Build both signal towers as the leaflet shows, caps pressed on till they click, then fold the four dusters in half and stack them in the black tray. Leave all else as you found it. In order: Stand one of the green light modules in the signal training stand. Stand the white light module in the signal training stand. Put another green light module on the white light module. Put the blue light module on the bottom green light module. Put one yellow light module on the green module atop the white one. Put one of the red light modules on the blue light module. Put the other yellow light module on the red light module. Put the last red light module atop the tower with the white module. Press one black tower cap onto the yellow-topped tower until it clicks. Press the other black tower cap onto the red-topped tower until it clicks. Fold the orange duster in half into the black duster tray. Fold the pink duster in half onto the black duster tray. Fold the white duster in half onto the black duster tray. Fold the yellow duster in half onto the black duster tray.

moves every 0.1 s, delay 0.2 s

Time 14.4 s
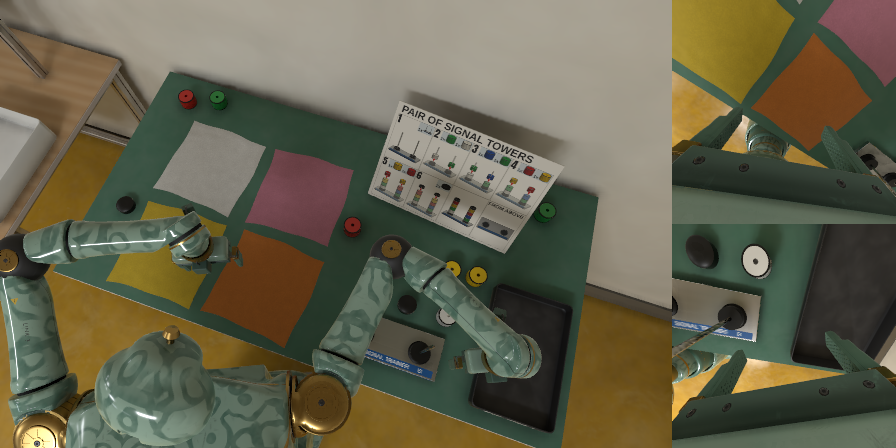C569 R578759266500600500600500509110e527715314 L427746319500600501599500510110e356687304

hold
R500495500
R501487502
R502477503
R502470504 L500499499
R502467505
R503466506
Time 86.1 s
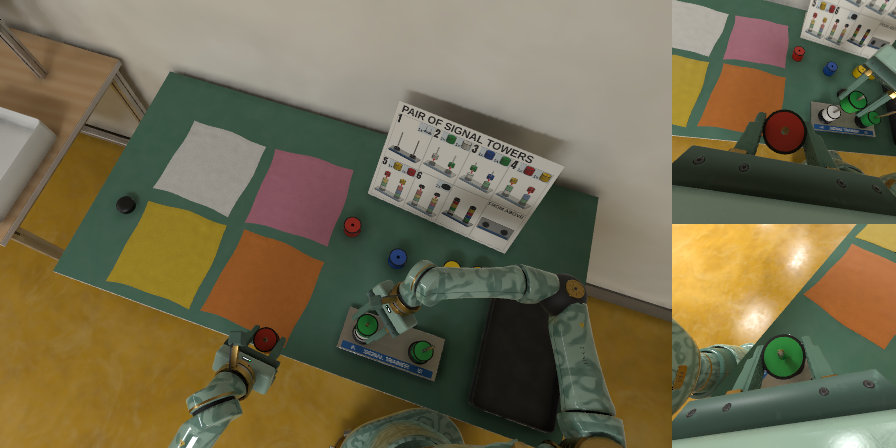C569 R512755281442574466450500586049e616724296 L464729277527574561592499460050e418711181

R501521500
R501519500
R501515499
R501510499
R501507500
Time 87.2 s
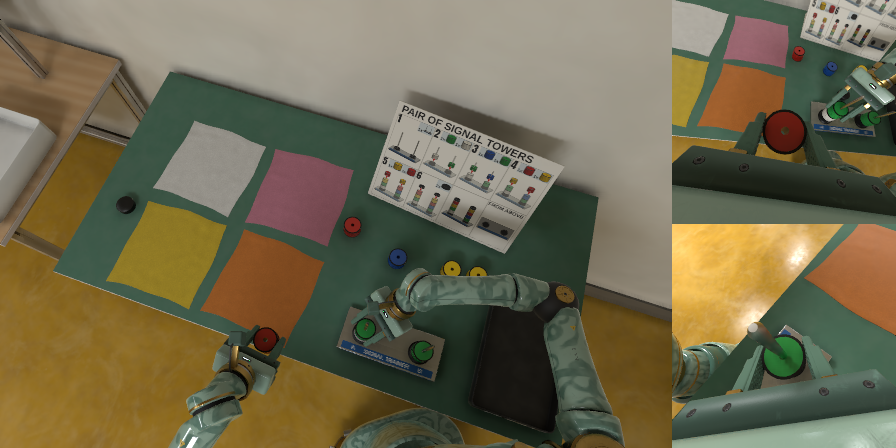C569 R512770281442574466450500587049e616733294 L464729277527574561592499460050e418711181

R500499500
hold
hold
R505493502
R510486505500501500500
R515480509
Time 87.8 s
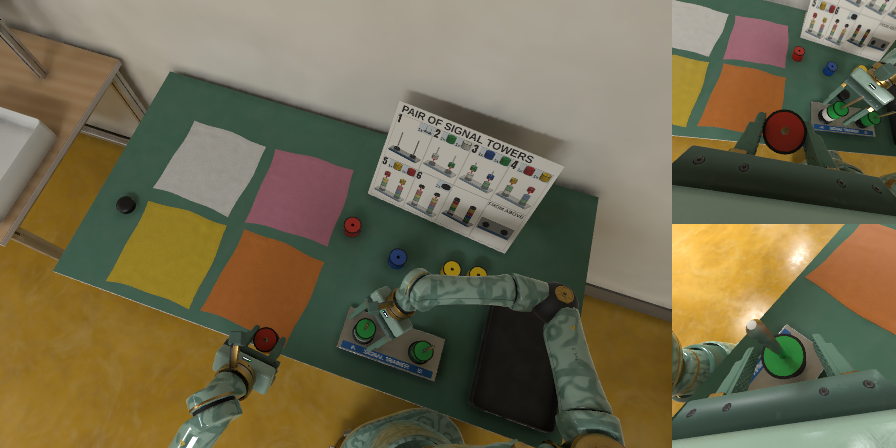C569 R512771281442574466449500586076e616734294 L464729277527574561592499460050e418711181

R518478512500501500500
R518485517500502500500
R517492522500504500500
R517499526500505500500
R517503529500506500500e514497498
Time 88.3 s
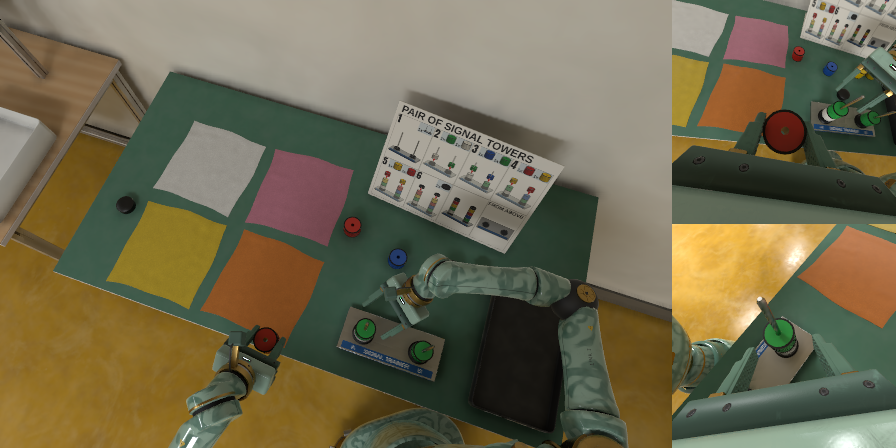C569 R521762289441574468452500588076e624728294 L464729277527574561592499460050e418711181

R516506529500507500500
R516506530500507500500
R517505531500507499500
R516505530500506499500
R516506530501506500500
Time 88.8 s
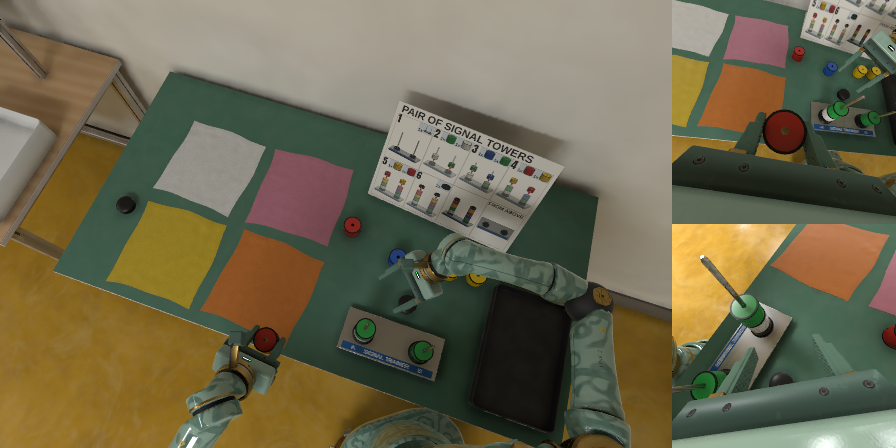C569 R530764305438574475463500593076e632728293 L464729277527574561592499460050e418711181

R516506530501507500500
R516505530500507500500
R515507528500506500500
R510514525501506500500
R504520521501505500500
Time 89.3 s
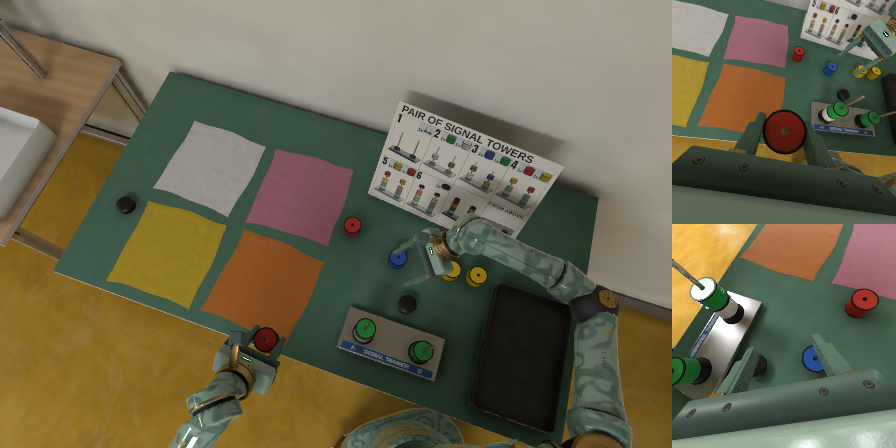C569 R538768322435574483475500597076e635729292 L464729277527574561592499460050e418711181

R498525516500504500500
R494529511500503500497
R492528507
R491524502
R492519499
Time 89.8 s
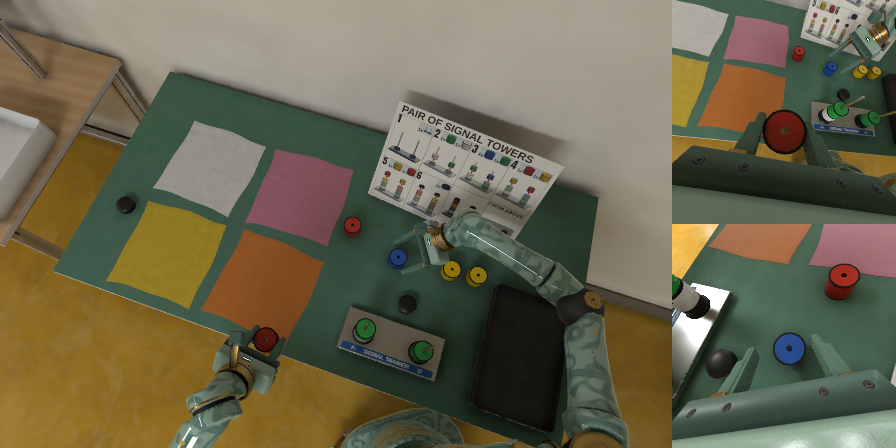C569 R538781332434574488482500598073e631735291 L464729277527574561592499460050e418711181

R494513499
R497507499
R499502499
hold
R500499499500500500494
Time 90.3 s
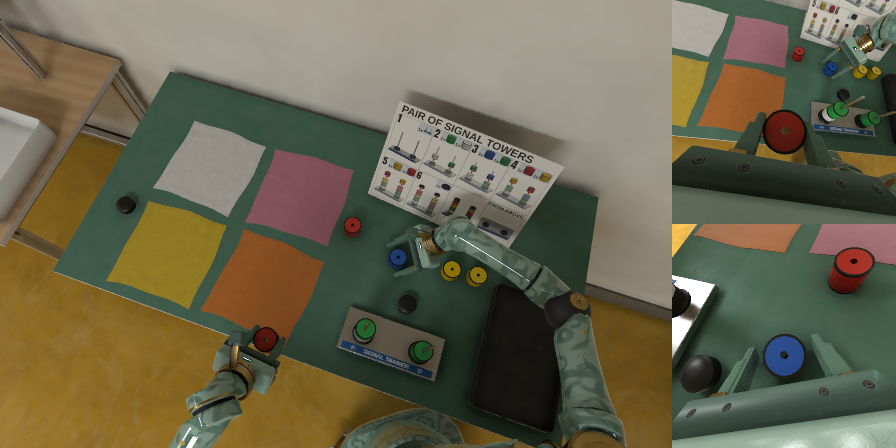C569 R535789332434574488482500598073e626740291 L464729277527574561592499460050e418711181

hold
R501499500500500500494
hold
R500499500500500500494
hold
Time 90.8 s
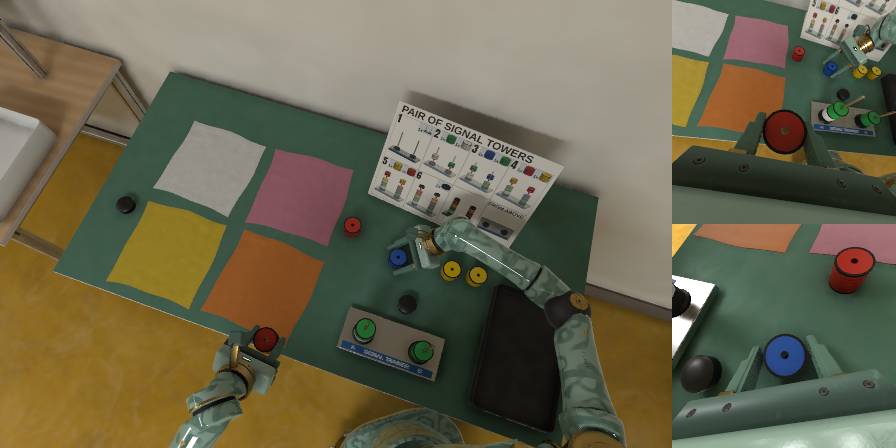C569 R535789332434575488482500598061e626740291 L464729277527574561592499460050e418711181

R500500499500500500494
hold
R500500499500500500494
hold
hold
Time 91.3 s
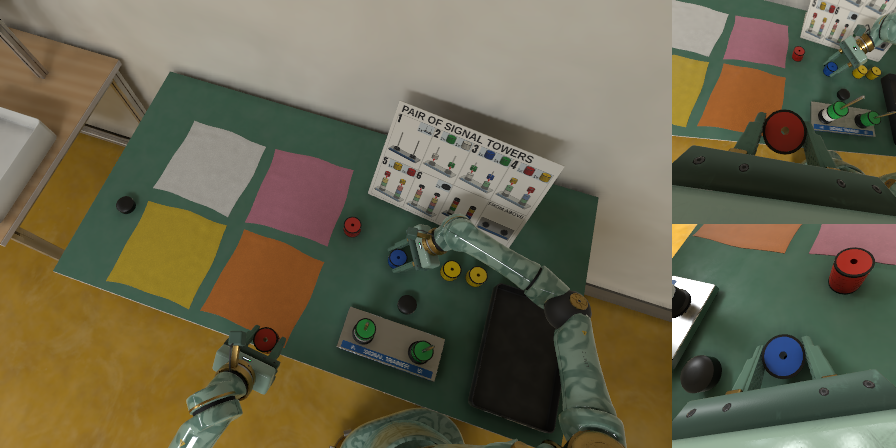C569 R535789332434574488482500598049e626740291 L464729277527574561592499460050e418711181

hold
R500489498e503491502
R501478497
R501466495
R501460492
R503459487500499500500
R505462482
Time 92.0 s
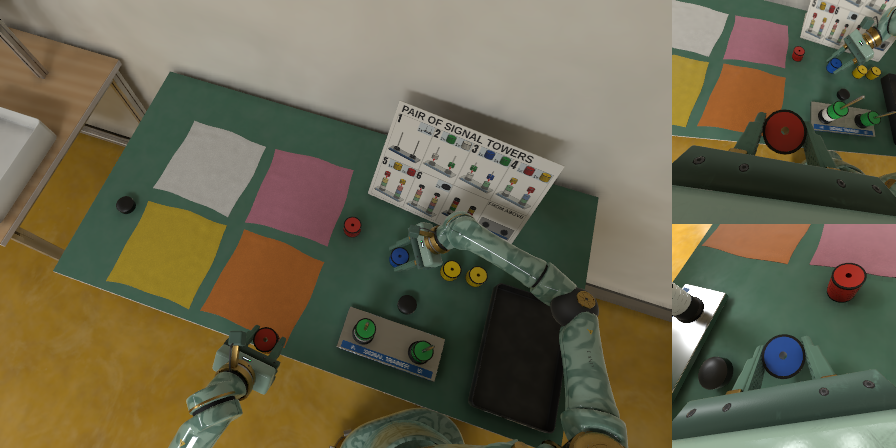C569 R535780331434575488483500598049e628735292 L464729277527574561592499460050e418711181

R508465476500498500500
R509467472500497500500
R509468470499497500500e518481496
R509468470499497500500
R509468469500497500500
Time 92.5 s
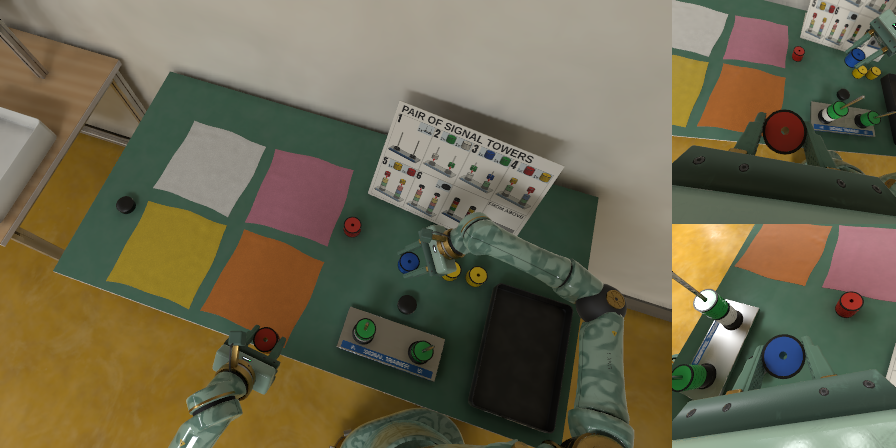C569 R539760320435575487480499598049e638726291 L464729277527574561592499460050e418711181

R510468469500497500500
R510468469499497499500
R509470469
R507476467500498500500
R505482464
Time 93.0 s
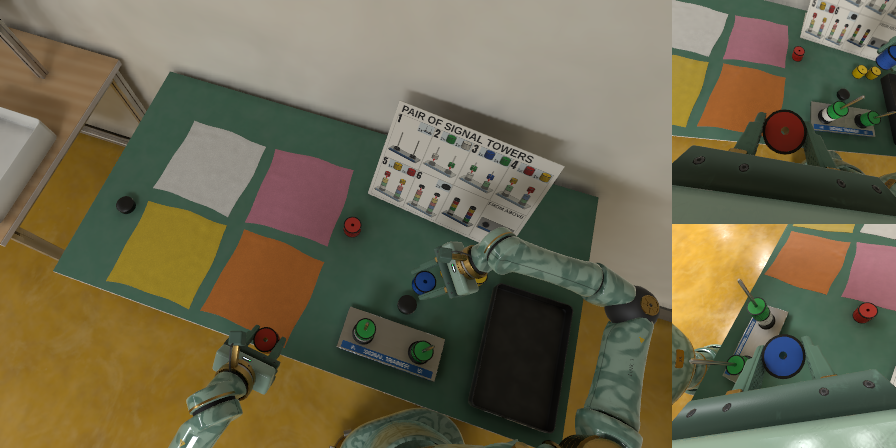C569 R544742304436575484476500597049e647716288 L464729277527574561592499460050e418710181

R503489460
R502496458499499500500
R501499460
R500501464
R500501472
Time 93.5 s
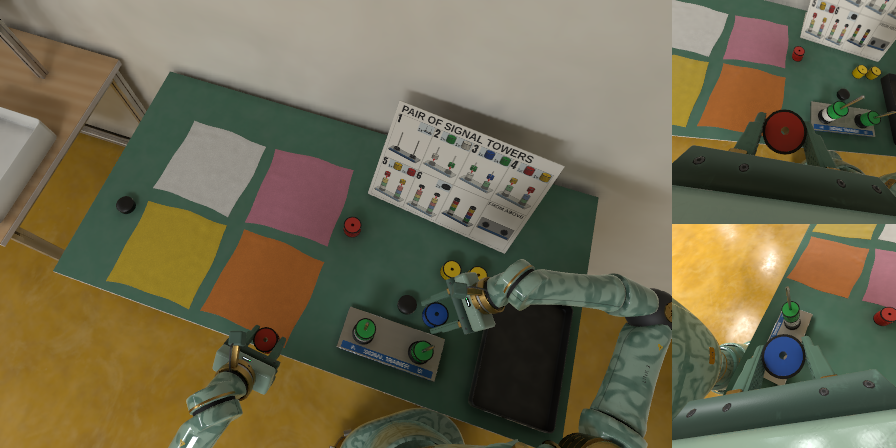C569 R547734283436575483474500597049e652711285 L464729277527574561592499460050e418710181

R500500480e501494499
R500500489
hold
hold
R501499500
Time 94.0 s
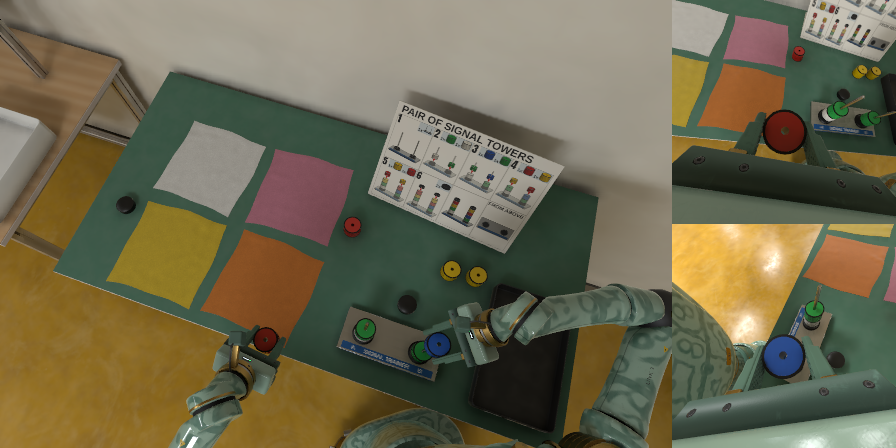C569 R547735270437575482474500596049e653708285 L464729277527574561592499460050e418710181

hold
hold
hold
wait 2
R500503500
R500507500
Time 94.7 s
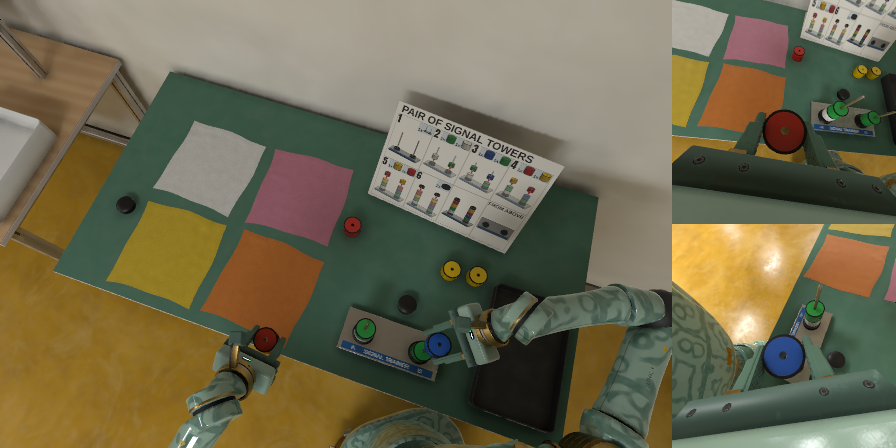C569 R547735270437575482473500596049e653708284 L464729277527574561592499460050e418710181

R500509500
R500509500
R500508499
R500508499
R500508499
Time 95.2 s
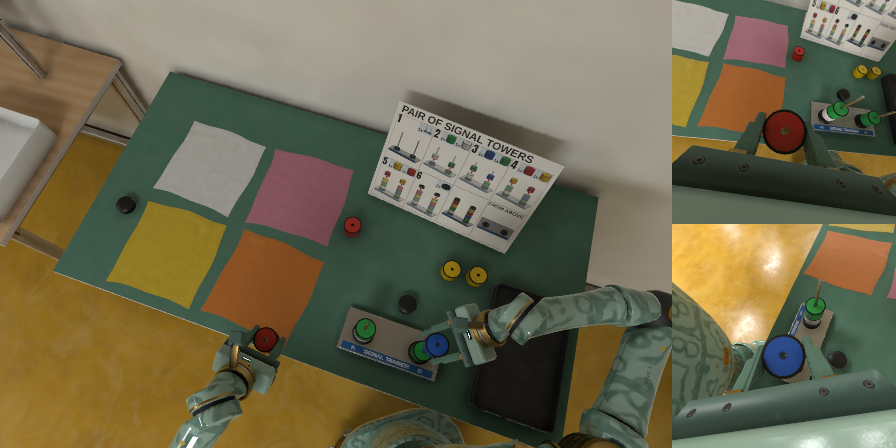C569 R547739270437575482473500596049e653711285 L464729277527574561592499460050e418710181

R500509500
R501512500
R501514500
R500517499
R500520499
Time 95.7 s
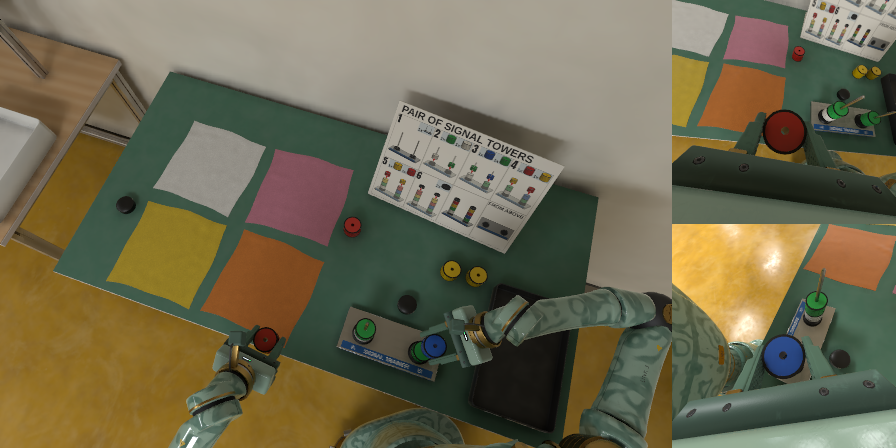C569 R547745270437575482473500596049e654714284 L464729277527574561592499460050e418710181

R500521499
R501521499
R501521499
R500521500
R500521500
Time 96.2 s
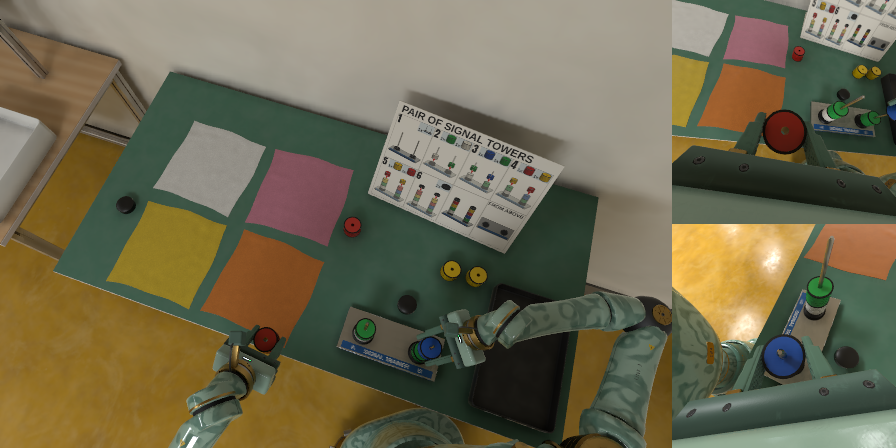C569 R547756270436575482473500596049e654720284 L464729277527574561592499460050e418710181

R501521499
R501519499
R500515500
R500510500
R501507500
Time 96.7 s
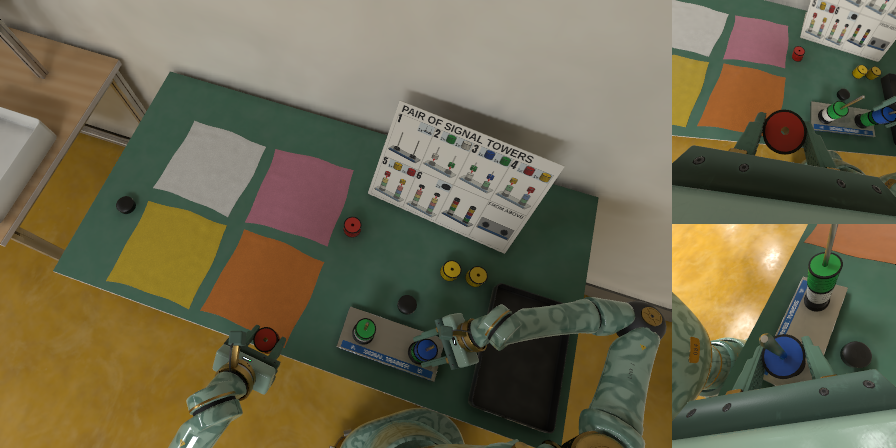C569 R547768270436575482474500596049e655727282 L464729277527574561592499460050e418710181

hold
hold
hold
R500501499500500499527
hold
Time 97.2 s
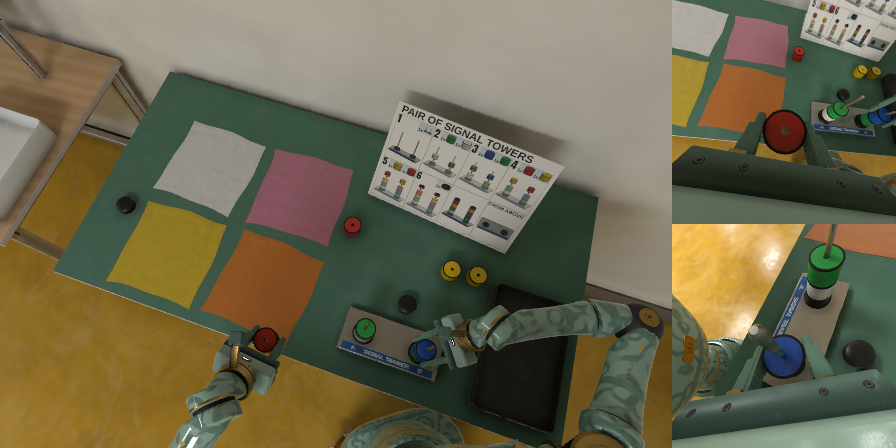C569 R547770270436575482474500596049e655729282 L464729277527574561592499460050e418710181

R500500500
hold
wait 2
R505493501
R511487502500500501500
R516481503
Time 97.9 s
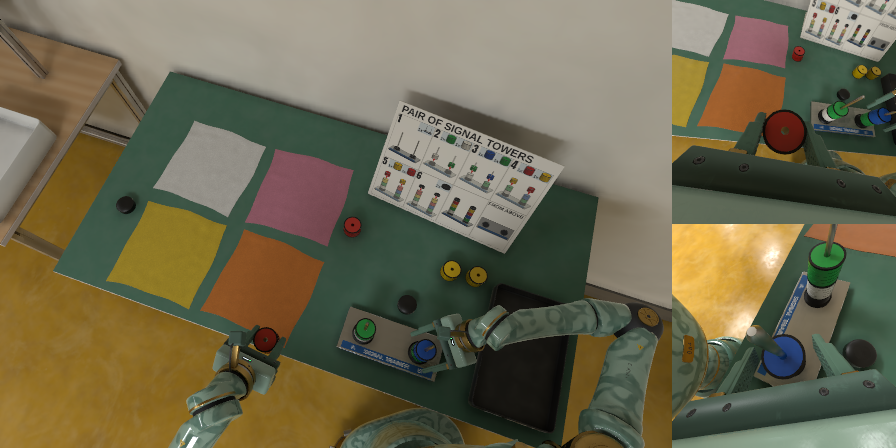C569 R547771270437575482474501596076e655729282 L464729277527574561592499460050e418710181

R519478505
R521483510
R522491515500501500500
R522498519500503501500
R522503522500503501500
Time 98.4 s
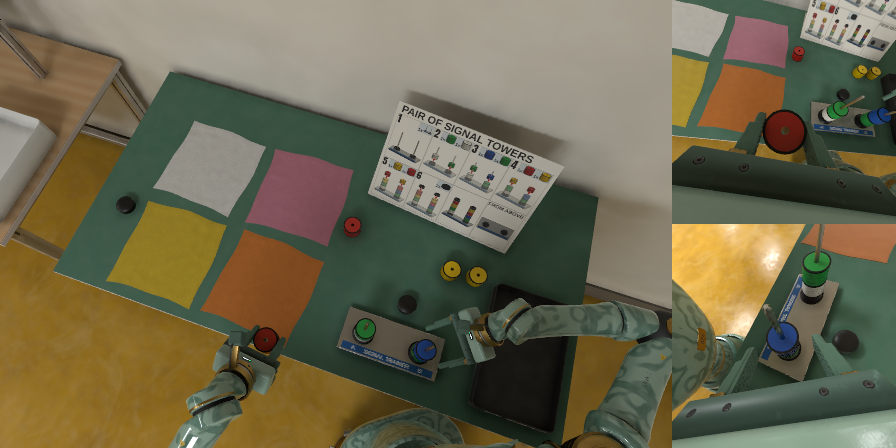C569 R556761273436575483474500597076e664723276 L464729277527574561592499460050e418710181

R522504523500503500500
R522504523500503500500
R522505524500503500500
R522505524500503500500
R523505524500503500500
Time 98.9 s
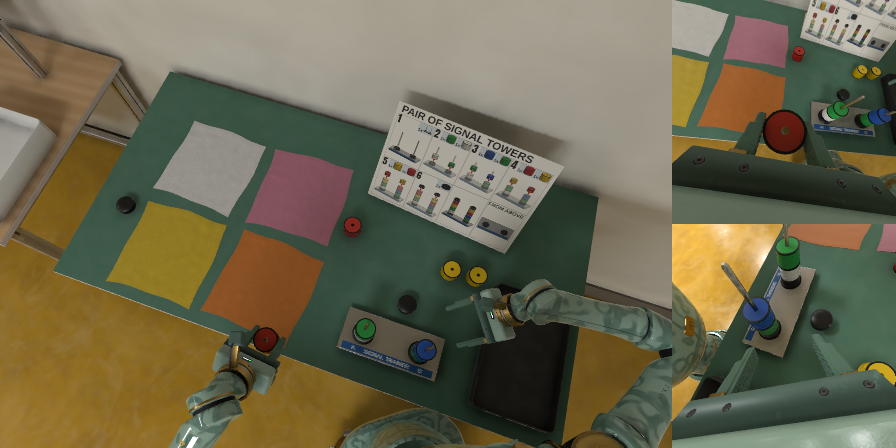C569 R568762286434574486479500598076e672721267 L464729277527574561592499460050e418710181

R523505523500504500500
R523505523500504500500
R522504523500503500500
R522504524500503499500
R522505523500503499500
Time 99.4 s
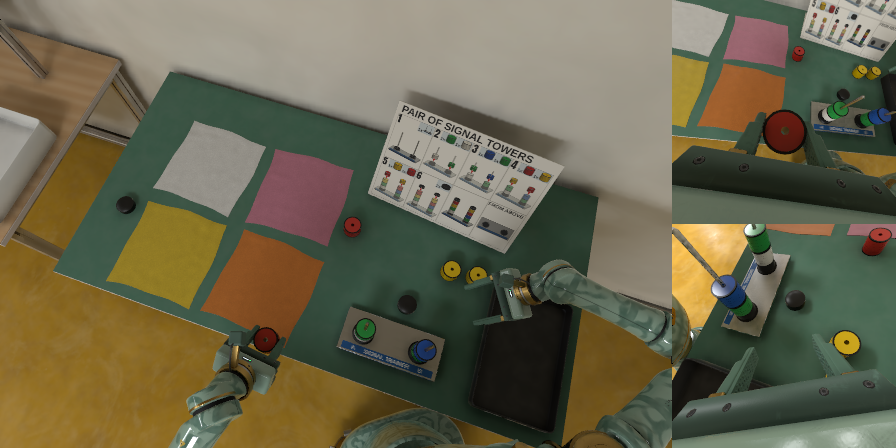C569 R581765299433574490486500599076e676721262 L464729277527574561592499460050e418710181

R520506522501503500500
R517509522501503500500
R511515521500503500500
R504521519500503500500e494506508
R499525516500503500500e492506510
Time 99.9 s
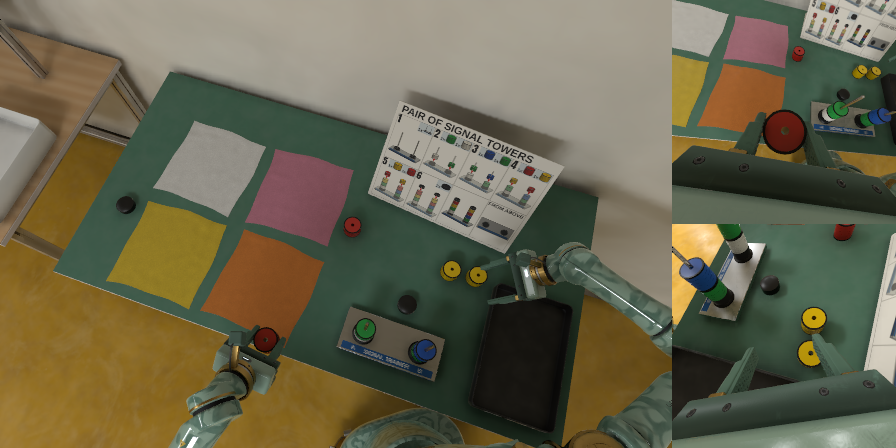C569 R592769313433574494491500600076e677721261 L464729277527574561592500460050e418710181

R495526513501503500497
R493526507
R491523503
R492518501
R494513500
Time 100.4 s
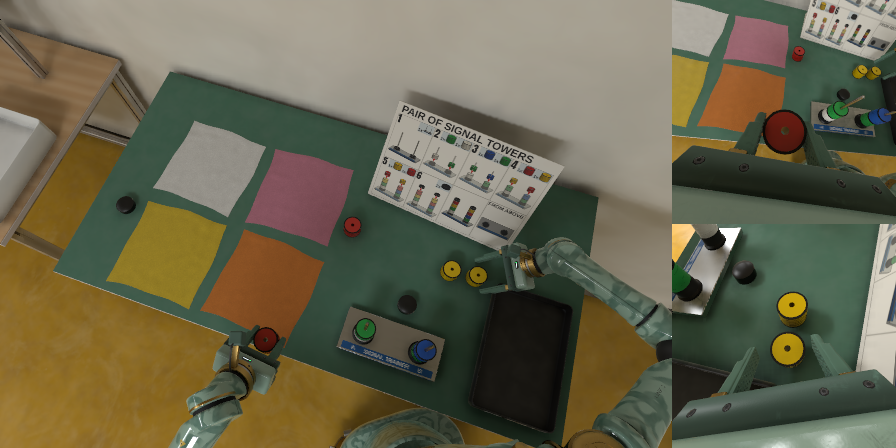C569 R591783321433574497495500600073e672726266 L464729277527574561592500460050e418710181

R497506499
hold
hold
R500499500500500500494
hold
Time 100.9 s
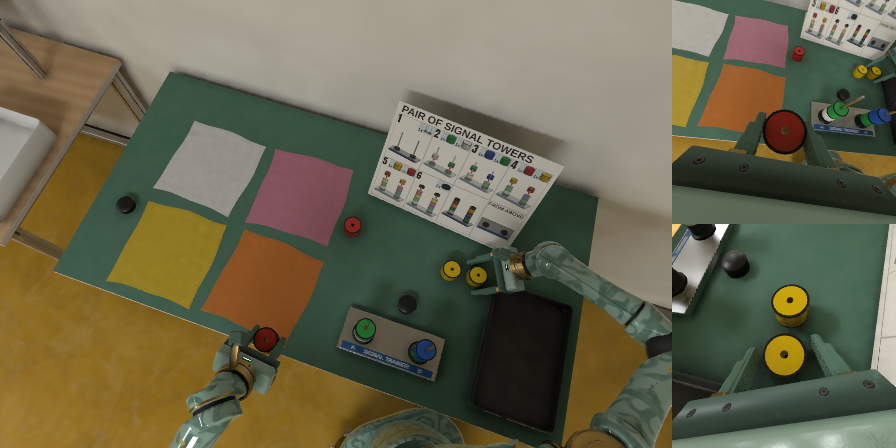C569 R588789321433574498496499600073e670729268 L464729277527574561592499460050e418710181

hold
R500499499500500500494
hold
R500500500500500500494
R500500500
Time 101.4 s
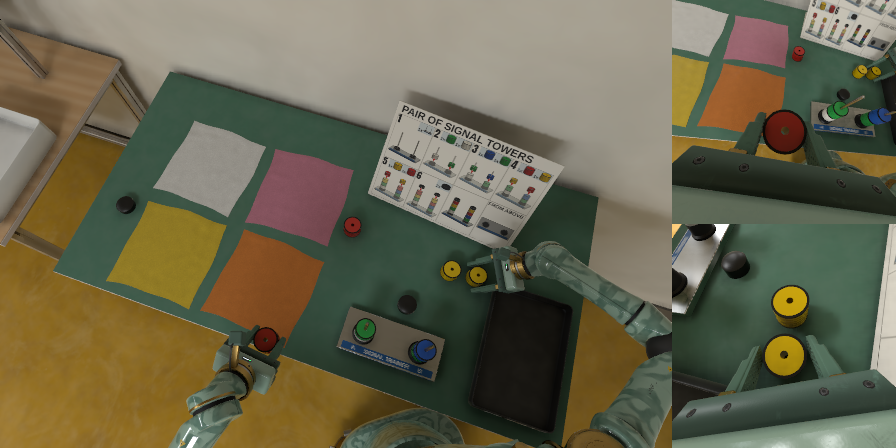C569 R588789321433574498496499600061e670729268 L464729277527574561592499460050e418710181

R500500499500500500494
hold
R500499499500500500494
hold
hold
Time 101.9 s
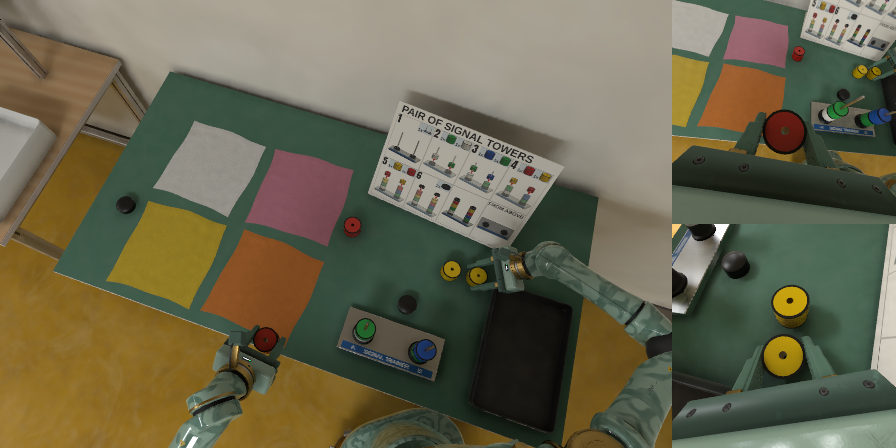C569 R588789321433574498496499600050e670729268 L464729277527574561592499460050e418710181

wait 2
R500489499
R500478499
R500467498
R497460497
R491461494500498500500
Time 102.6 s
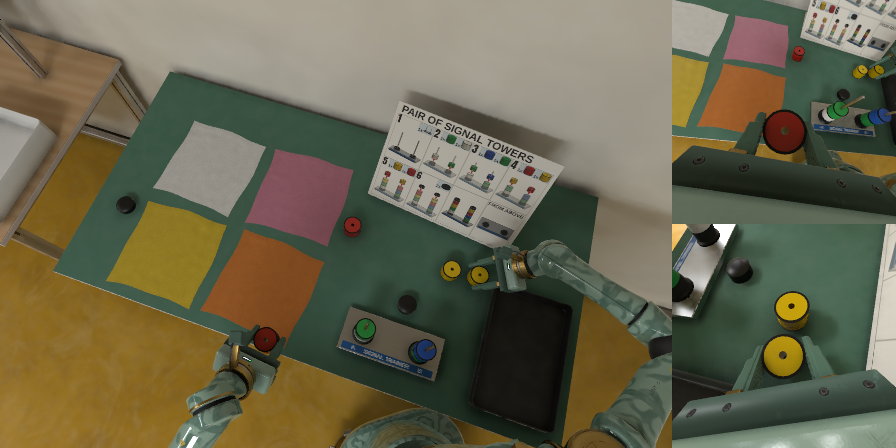C569 R588784321433574498496499600049e671727268 L464729277527574561592499460050e418710181

R484464492500496500500
R475470489499495500500e491492512
R469473486499494500500e488492515
R466475485500493500500
R466476485500493500500
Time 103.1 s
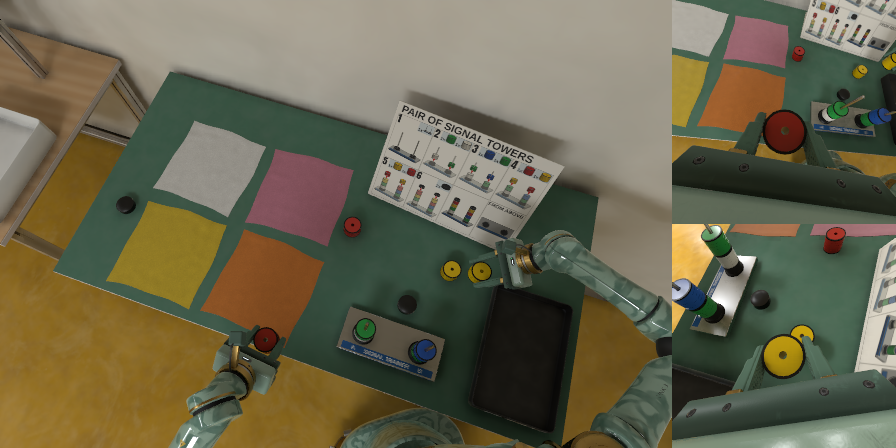C569 R581765317433574494491500600049e671722270 L464729277527574561592500460050e418710181

R467476485500493500500
R466475485500493500500
R466475485500493500500
R467476485500493500500
R466475485500493501500e475487517
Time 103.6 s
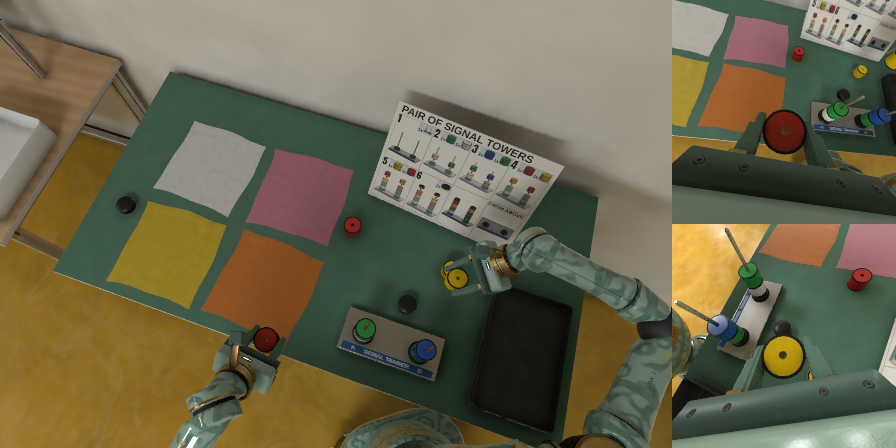C569 R562751309435575485478500598049e660718280 L464729277527574561592500460050e418711181

R466475485500493501500
R466477484500493500500
R466481483500494500500
R465488481500494500500
R464494480500494501500
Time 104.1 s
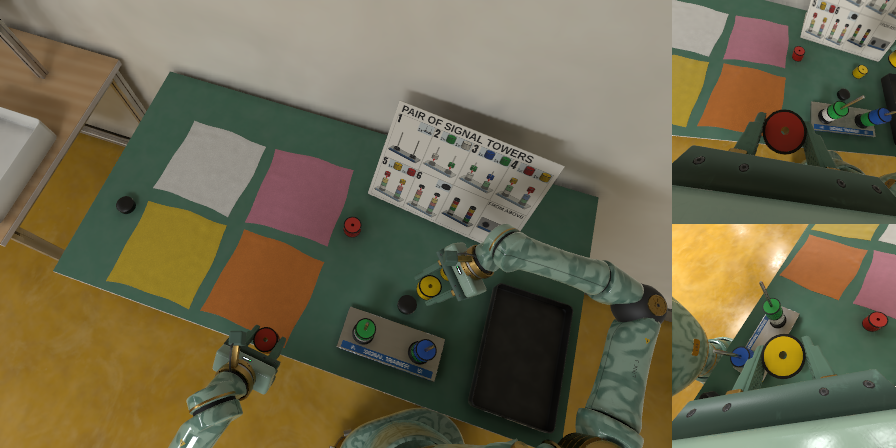C569 R543738300438575476465500594049e645712289 L464729277527574561592500460050e418711181

R463497478500495501500
R464499477500495500500
R467501478500495500500
R470501481500496501500e470497504
R477501486500497501500e477496502
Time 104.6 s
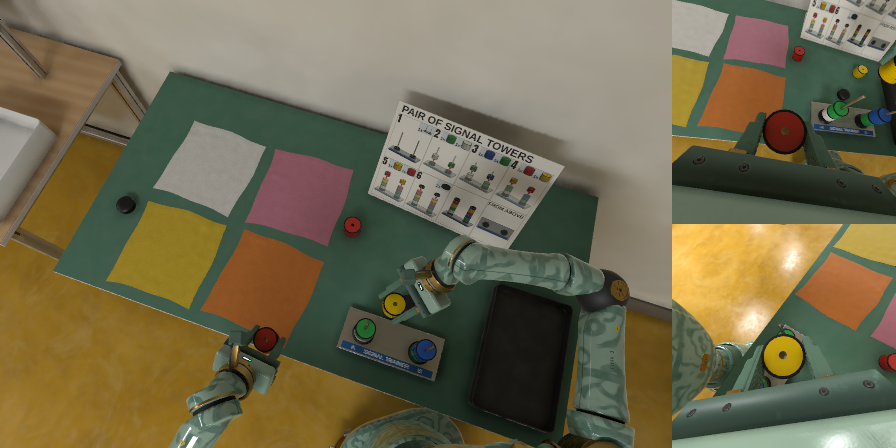C569 R523735288441575469454501589049e626709295 L464729277527574561592500460050e418711181

R484500490500498500500
R493499494501499500500
hold
hold
R500499500
